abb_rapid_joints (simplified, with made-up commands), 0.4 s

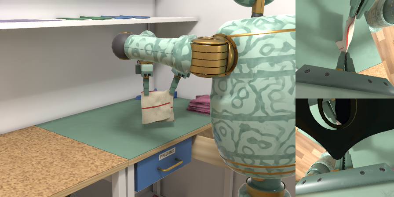R joints 73 24 -61 107 103 -115 55, 489 -34 976, 20 28 -94, 82 -58 0, 3. L joints 101 15 -94 75 126 -105 -32, 552 57 976, 0 -1 -100, -82 58 -1, 4. Torso joints 306. Base. Camera -570 1012 1312, 74 -63 -24, -65 -76 0
T_ROB_R: MoveAbsJ [72.6,23.6,-61.0,107.3,102.5,-114.7,55.5], v10, fine, tool0;
T_ROB_R: g_MoveTo 3.3;
T_ROB_L: MoveAbsJ [100.9,14.7,-94.0,74.7,126.5,-105.2,-32.2], v10, fine, tool0;
T_ROB_L: g_MoveTo 3.9;
Set_torso [305.8];
Set_base [0.0,0.0,0.0];

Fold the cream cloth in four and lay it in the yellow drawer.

T_ROB_R: MoveAbsJ [70.8,25.4,-57.0,104.9,108.2,-116.4,38.2], v50, fine, tool0;
T_ROB_R: g_MoveTo 1.3;
T_ROB_L: MoveAbsJ [103.3,15.6,-97.2,80.4,127.6,-102.3,-15.3], v60, fine, tool0;
T_ROB_L: g_MoveTo 5.2;
Set_base [-0.1,-0.1,0.0];
